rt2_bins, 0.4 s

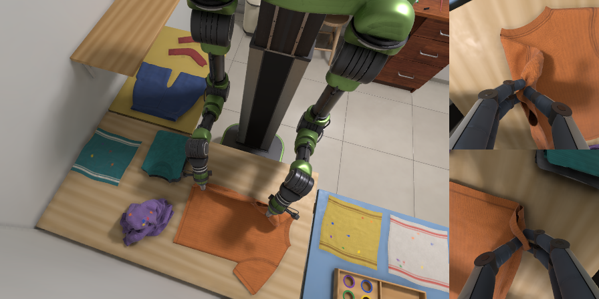R 439 -165 56, 0 0 -100, -90 -43 0, 0, tips 0 -8 146, 12 6 147, -12 4 147. L 471 157 116, 0 0 -100, 91 -42 0, 0, tips 0 6 146, 12 -6 148, -12 -5 147. Base. Camera 685 5 1081, -39 -11 -91, -31 95 1

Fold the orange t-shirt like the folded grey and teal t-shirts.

0 111 126 129 128 128 128 254 128 128 128 128 128 128 128 128 128 90 127 142 128 129 130 254 128 128 128 128 128 128 128 128 128 128 128 128
